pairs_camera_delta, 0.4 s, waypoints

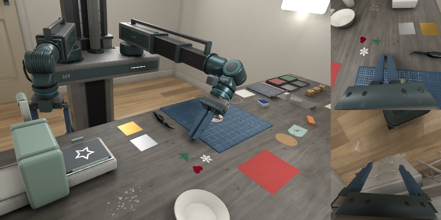R -373 74 716, -9 87 48, 98 -2 21, 80. L 88 76 650, -56 82 -13, -71 -40 59, 8. Camera 1154, 9 -87 -48

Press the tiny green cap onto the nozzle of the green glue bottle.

R: position x=+7 y=-65 z=-36 | L: position x=+7 y=-64 z=-36 rotation rx=+0.3 ry=+0.0 rz=-0.1 grip=-2
